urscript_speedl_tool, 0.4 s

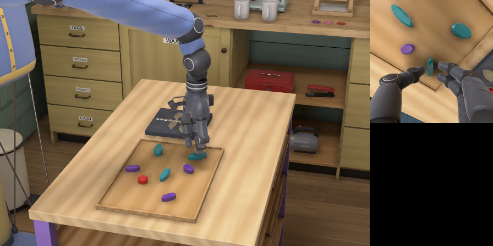R 25 874 1589, -1 100 1, -31 -1 95, 28, tips 0 -26 177, 15 25 178, -15 24 178. Base. Camera 930, 0 45 89, 100 1 0

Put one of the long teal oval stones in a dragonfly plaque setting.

speedl(in_tool([-0.010, -0.006, 0.027, 0.00, 0.00, 0.04]), a=5)
rq_move(207)
set_thumb([0.000, 0.000, 0.000])
set_index([0.000, 0.000, 0.000])
set_middle([0.000, 0.000, 0.000])
set_base([0.000, 0.000, 0.000])
